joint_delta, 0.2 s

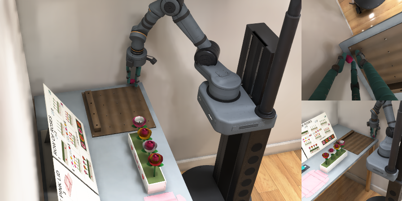R joints 78 -47 32 118 -19 29 -44, 384 -359 33, 3 -12 -99, -27 96 -12, 36. Torso joints 717. Base. Camera 821 1331 1332, -23 -74 -63, -96 27 5

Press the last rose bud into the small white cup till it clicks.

R479482466525491520526496 B500500500
